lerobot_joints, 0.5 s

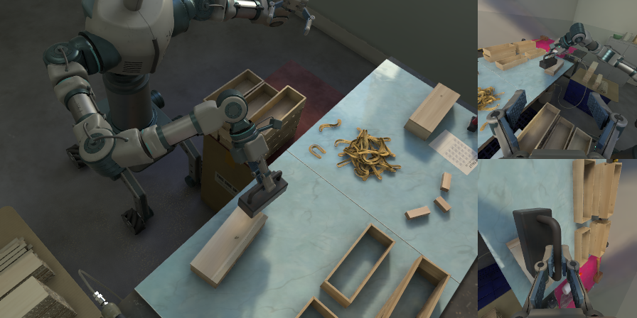R joints 117 20 -71 86 -126 91 -31, 730 -60 887, 66 1 -75, 75 0 66, 11. L joints 47 62 30 126 -63 74 0, 444 288 1009, 53 -81 -23, -81 -57 14, 96. Torso joints 89. Camera 1026 -551 1809, -35 44 -83, 68 73 9
{"right_j1.pos": 116.7, "right_j2.pos": 20.0, "right_j3.pos": -70.6, "right_j4.pos": 85.6, "right_j5.pos": -125.6, "right_j6.pos": 90.6, "right_j7.pos": -30.7, "right_grip.pos": 11, "left_j1.pos": 47.2, "left_j2.pos": 62.2, "left_j3.pos": 30.0, "left_j4.pos": 126.4, "left_j5.pos": -62.7, "left_j6.pos": 73.8, "left_j7.pos": 0.3, "left_grip.pos": 100, "t1.pos": 89.2}

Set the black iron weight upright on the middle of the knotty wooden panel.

{"right_j1.pos": 112.7, "right_j2.pos": 36.2, "right_j3.pos": -66.6, "right_j4.pos": 90.0, "right_j5.pos": -117.9, "right_j6.pos": 81.0, "right_j7.pos": -49.2, "right_grip.pos": 0, "left_j1.pos": 46.5, "left_j2.pos": 61.6, "left_j3.pos": 30.8, "left_j4.pos": 126.3, "left_j5.pos": -62.7, "left_j6.pos": 74.3, "left_j7.pos": 0.0, "left_grip.pos": 100, "t1.pos": 90.5}
